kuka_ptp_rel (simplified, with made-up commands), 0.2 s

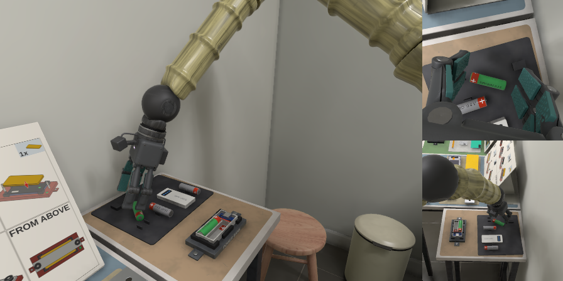R joints 137 30 20 115 117 21 9, 739 -198 860, 29 25 -92, 64 -77 0, 76. Torso joints 552. Camera 420 280 1186, 23 -92 -33, -97 -24 -1

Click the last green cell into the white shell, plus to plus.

PTP_REL {A1 -0.61, A2 -0.54, A3 -0.45, A4 -0.03, A5 -0.58, A6 -1.02, A7 0.61}
